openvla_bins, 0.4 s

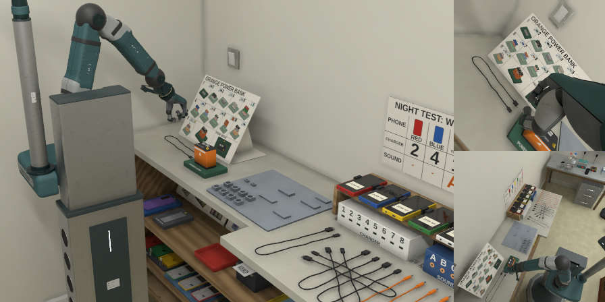R -199 -118 2368, 0 92 38, 72 -27 65, 5, tips 17 32 107, 18 61 108, 6 43 74. Base. Camera 960, 0 -93 -38

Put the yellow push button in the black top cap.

170 159 96 128 158 141 14 128 128 128 128 128 128 128 128 128 128 128 128
